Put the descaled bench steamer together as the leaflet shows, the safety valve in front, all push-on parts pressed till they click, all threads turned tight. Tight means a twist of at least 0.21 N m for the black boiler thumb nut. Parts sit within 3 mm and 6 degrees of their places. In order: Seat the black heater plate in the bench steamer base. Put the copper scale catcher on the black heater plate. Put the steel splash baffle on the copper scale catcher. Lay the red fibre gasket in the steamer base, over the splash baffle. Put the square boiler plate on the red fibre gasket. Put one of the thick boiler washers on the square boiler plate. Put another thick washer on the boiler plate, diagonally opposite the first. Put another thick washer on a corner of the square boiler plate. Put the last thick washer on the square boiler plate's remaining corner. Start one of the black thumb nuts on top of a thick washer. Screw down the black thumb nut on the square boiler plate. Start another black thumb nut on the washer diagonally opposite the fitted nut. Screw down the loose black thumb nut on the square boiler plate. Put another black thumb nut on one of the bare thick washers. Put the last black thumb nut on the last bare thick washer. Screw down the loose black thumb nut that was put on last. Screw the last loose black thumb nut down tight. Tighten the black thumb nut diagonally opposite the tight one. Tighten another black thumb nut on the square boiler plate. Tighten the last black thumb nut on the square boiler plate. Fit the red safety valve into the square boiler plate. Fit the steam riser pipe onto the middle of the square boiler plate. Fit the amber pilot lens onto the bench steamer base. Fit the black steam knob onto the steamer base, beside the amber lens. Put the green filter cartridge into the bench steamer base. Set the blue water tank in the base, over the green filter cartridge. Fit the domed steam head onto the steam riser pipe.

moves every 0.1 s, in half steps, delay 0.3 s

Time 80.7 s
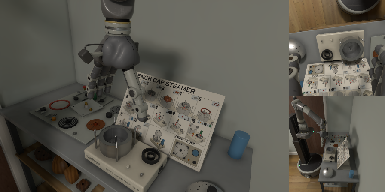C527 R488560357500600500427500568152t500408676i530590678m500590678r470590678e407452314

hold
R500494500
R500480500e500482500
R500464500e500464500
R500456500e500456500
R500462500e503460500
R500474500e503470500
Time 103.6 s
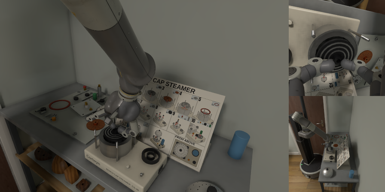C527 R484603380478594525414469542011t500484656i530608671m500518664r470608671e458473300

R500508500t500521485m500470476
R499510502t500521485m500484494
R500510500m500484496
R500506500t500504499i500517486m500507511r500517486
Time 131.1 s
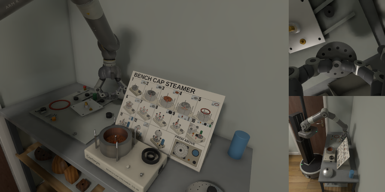C527 R460608462500600501592500540014t500480657i530595676m500517659r470595676e439474386

R488434397499490502500e474426417
R491446389499486502500e472432413
R496458385499486502500
R502466382496486502500
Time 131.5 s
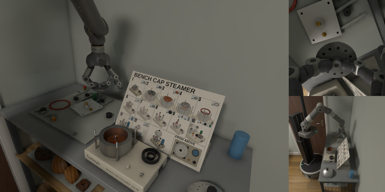C527 R452590449500600501590499544014t500480657i530595676m500517659r470595676e432457371

R508472380496484502500
R517478380499482502500
R527486380499480502500
R536492383497480503500
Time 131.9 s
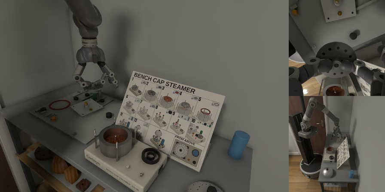C527 R451582427501600501585499552014t500480657i530595676m500517659r470595676e425447357

R549504389497480503500
R559516398497480500500
R566536414498480499500
R568554434499484502500
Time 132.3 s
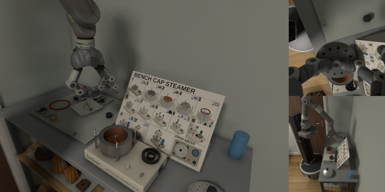C527 R457579398500600501575500566014t500480657i530595676m500517659r470595676e416440339

R565566461497490500500
R557570486498494499500e583542505
R547562501e572542509
R541552501
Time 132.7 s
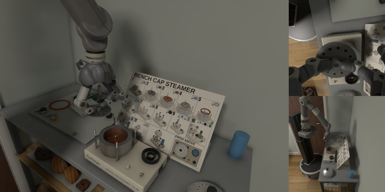C527 R471588381499600500566500575014t500480657i530595676m500517659r470595676e429444336

R528542501
R514532502
R506516502
hold
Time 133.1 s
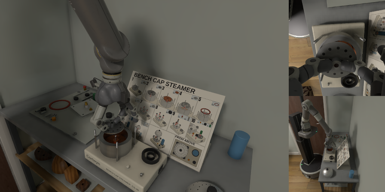C527 R481601380499600500564501577014t500480657i530595676m500517659r470595676e442453338

R500500500
hold
hold
R499504502
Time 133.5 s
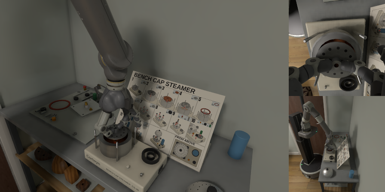C527 R483604380499600500564500577014t500480657i530595676m500517659r470595676e444454339

R502508501
R502510501
R502510501
R498512499
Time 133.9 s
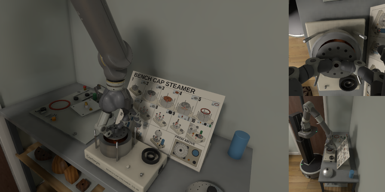C527 R483605380500600500564500577014t500480657i530595676m500517659r470595676e444454339

R498512499
R500512500
R500512500
R500508500
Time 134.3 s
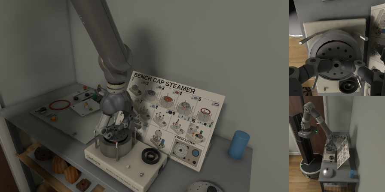C527 R483607380500600500564500577014t500480657i530595676m500517659r470595676e446456340

R500506500
hold
hold
hold
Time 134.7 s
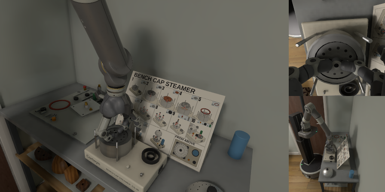C527 R483610380500600500564500577014t500480657i530595676m500517659r470595676e447457341

Rt500513494m500477486
Rt500504498m500491496
Rt500499500m500500501
Rt500498500m500502500
Rt500497499m500503499
Rt500496500m500503499
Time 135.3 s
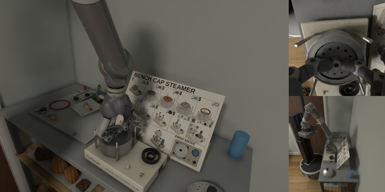C527 R483610380500600500564500577015t500479657i530595676m500517660r470595676e447457341

Rt500494500i500514493m500507499r500514492
Rt500496501i500517491m500506500r500520489
Rt500498501i500517490r500520488
Ri500516489r500516489
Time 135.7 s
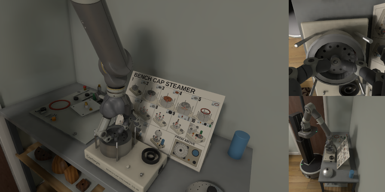C527 R483610380500600500564500577022t500475657i530595676m500521660r470595676e447457341

R500498500i500513490r500510492
R500486500i500509493r500506495
R500472500r500502498
R498466499i500502498r500504496
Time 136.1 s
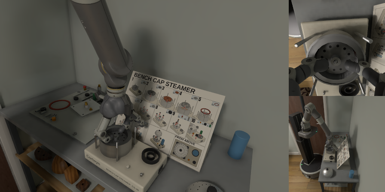C527 R483610380500600500564500577030t500472658i530618663m500526660r470620661e447457341

R498468499
R500482500r500504496
R502494501i500501499
Rr500505496
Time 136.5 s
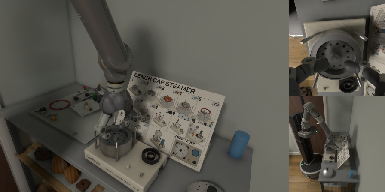C527 R483604380500600500564500577030t500472658i530624658m500526660r470622660e443454339

hold
R498498499t500504500m500496500r500502498
R496486505t500505500
R491474511500498500500m500496500
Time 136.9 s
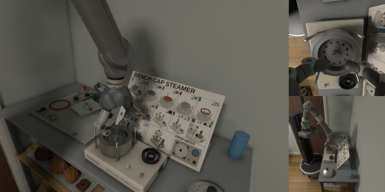C527 R483603380500600500564500577030t500472658i530624657m500526660r470624658e443453339

R478470523500494500500t500504498i500498502m500494497r500498502
R464474538500492500500t500501500i500501500m500498500r500500499
R451480553500488500500t500502498i500498502m500494498r500498502
R440488567500484500500t500507497i500495504m500488495r500494505
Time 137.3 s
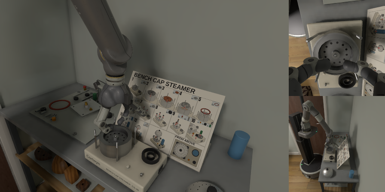C527 R481599382500600500563500577022t500476658i530624657m500522660r470625657e439451339

R429496576500482500500t500500501i500500499m500502502r500501499
R424502582500482500500t500498502i500505496
R421508585500482500500i500503497e496508544
R420510587500480500500i500503497m500503501
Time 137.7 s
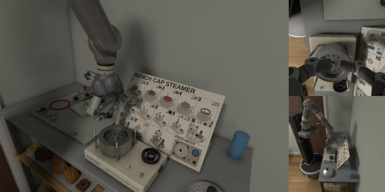C527 R470595394500600500555500583009t500481656i530619662m500512656r470621660e434449345

R421514588502480501500i500505496
R420518587502480501500i500505496
R420520587502480501500i500505496
R421520585500480500500i500504496
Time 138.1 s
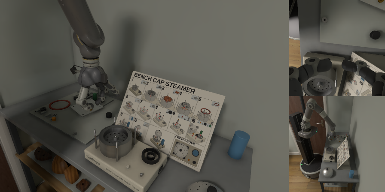C527 R452597413500600500542500591019t500478658i530618663m500520660r470624657e433451357

R421522585500480500500
R421524585502480501500i500503497
R419526584503482500500i500504496
R421526585503482500500
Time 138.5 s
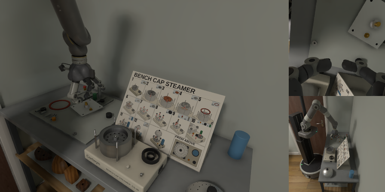C527 R435601433500600499528501596020t500477658i530622659m500520660r470625657e431457372

R421528585503480500500i500503497
R424530582503480500500e479550567
R425532581502482501500
R426532579502482501500i500503497
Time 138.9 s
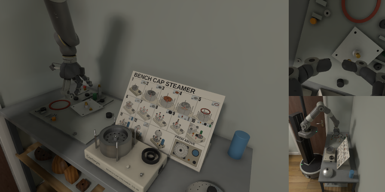C527 R417607452500600499514501599020t500477658i530622660m500520660r470625657e426466388

R433534571501482498500
R441532562501486498500
R453530552503488500500i500503497
R465526541503490500500
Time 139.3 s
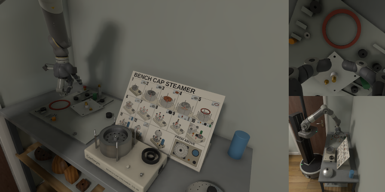C527 R401615469500600499500501600020t500477658i530620661m500520660r470625657e420479402

R475524526503494500500i500503497
R483522517502496501500i500503497
R493512508i500503497
Ri500503497
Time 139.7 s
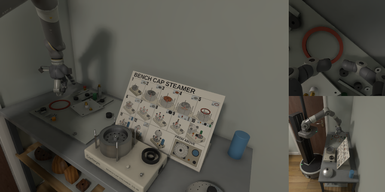C527 R391621480500600499491501600020t500477658i530619662m500520660r470625657e414488410

hold
R500500500i500505496
Ri500506495
R501510498i500506495
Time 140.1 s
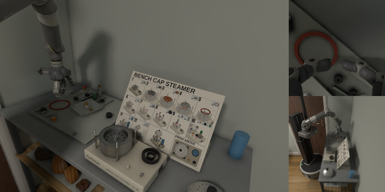C527 R390624482500600499490501600020t500477658i530616664m500520660r470625657e414490411

R500518497i500505496
R498522499i500505496
R500522500i500504496
R500522500503500500500
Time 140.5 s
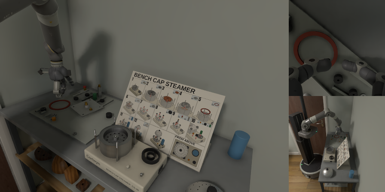C527 R390625481500600500490500600020t500477658i530620662m500520660r470625657e414491412

R500518500i500503497
R500518497i500503497
R501518498
R500514500
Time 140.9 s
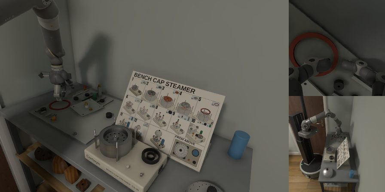C527 R390630481500600500490500600020t500477658i530621660m500520660r470625657e414494413

R500508500i500503497
R500504500
Ri500503497
Ri500503497
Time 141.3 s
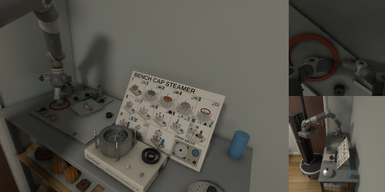C527 R390633481500600500490500600020t500477658i530620661m500520660r470625657e413495414

Ri500503497
Rt500504500i500506494m500496500
Rt500505500m500495500
Rm500495500
Rt500504500m500495500
Rm500495500
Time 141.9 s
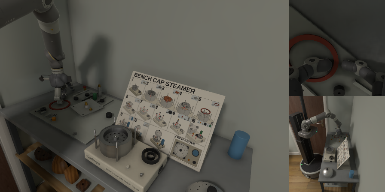C527 R390633481500600501490499600015t500479657i530618662m500517660r470625657e413496414

Rt500503500m500495500
Rt500503500m500495500
Rt500504500m500496500
Rm500496500
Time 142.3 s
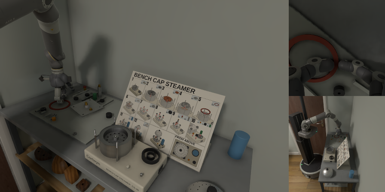C527 R390633481500600501490499600007t500482657i530619662m500513660r470625657e413496414

Rt500500499m500498499r500499501
Rt500503498i500503498m500493496r500495505
Rt500506496i500499501m500489493r500493506
R501502498i500494504r500493506
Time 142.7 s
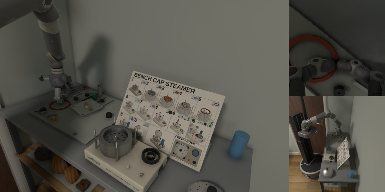C527 R390633481500600501490499600002t500484658i530619662m500510660r470624657e413495414

R501496498t500508496i500491507m500488493r500492506
R501490498i500492506r500492506
R500484500t500507497i500492505m500490495r500492506
R500480500t500504498i500495503m500493497r500492505
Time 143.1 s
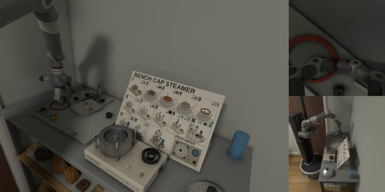C527 R390633481500600501490499600002t500484657i530614666m500509660r470616664e413495414

R500478500t500503498i500496502m500494497r500492505
R501480498i500495503m500495497
R500486500t500504498i500494503r500494503
R500492500r500496502
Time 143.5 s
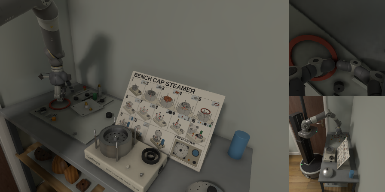C527 R390630481500600501490499600002t500484658i530607671m500509660r470607670e414493413

Ri500496502r500496502
Ri500496502m500495498r500496502
hold
hold
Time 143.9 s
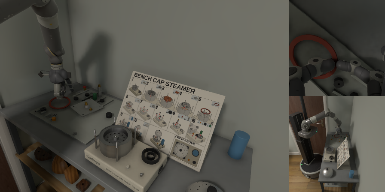C527 R390627481500600501490499600002t500484658i530600674m500509659r470601674e414491412

R504486495498498499500e508494494
R509472489
R521462476500496500500
R536460462497494500500
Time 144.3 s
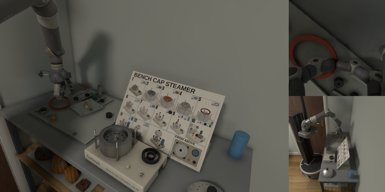C527 R390626481500600500490500599002t500484658i530597675m500509660r470597675e414491411

R549458447496490499500t500505497i500498500r500499500
R559456438496488499500t500505496m500494497
R569454427496488499500t500506496m500493496r500498500
R576452418496486499500t500507495m500491495
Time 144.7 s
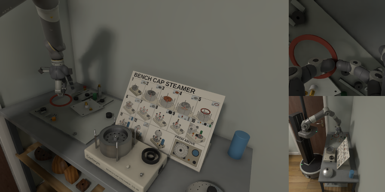C527 R397618473501600499485501599002t500484658i530596676m500509660r470597676e419481404

R579454415496484499500t500508495i500500501m500490495
R580458413494484498500m500489494
R583460413494484498500
R583462413494484498500i500499500e526458424
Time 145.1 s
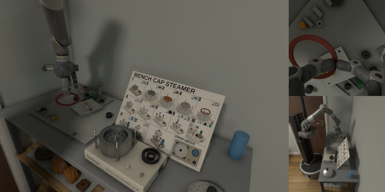C527 R413607456502600498474503596002t500484658i530596676m500509660r470595676e427468389

R582464412494486498500e520462425
R582468412494486498500e513464427
R582470412495484496500e506466429
R583474410495484496500e502470430
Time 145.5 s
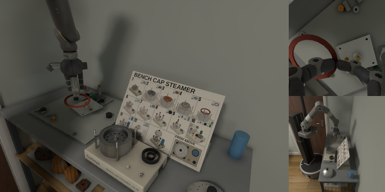C527 R431599437504600496462506592002t500484658i530594676m500509660r470595676e432458372

R583478410495484496500e501474435
R583484410495484496500
R584492409494484495500
R582500412495484496500
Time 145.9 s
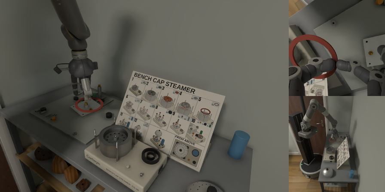C527 R449593417508600494451509587002t500484658i530595676m500509660r470595676e432451356

R572512423495486496500
R562528432495490496500
R545542451497492497500
R529548472500494497500
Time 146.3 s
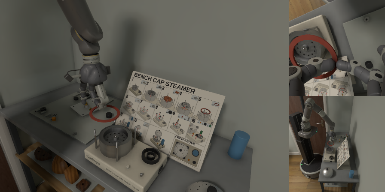C527 R465592400510599493442512581002t500484658i530595676m500509660r470595676e433448347

R513544488
R503534497
R500518500
Rm500492496r500499501
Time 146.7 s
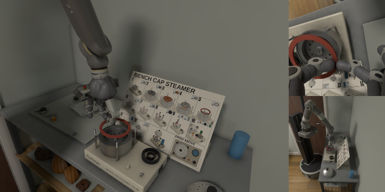C527 R474603390512599492438514577002t500484658i530595676m500509660r470595676e440453345

Rt500505496i500499500m500495498
Rm500497499
R499500502
R497506500t500504497i500501500m500496498r500501500
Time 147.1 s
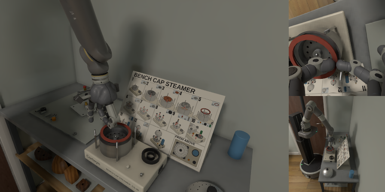C527 R474605390513599492438514577002t500484658i530594676m500509660r470594676e441454347

R497510500500500497500
R499510502
R500510500
R501508498
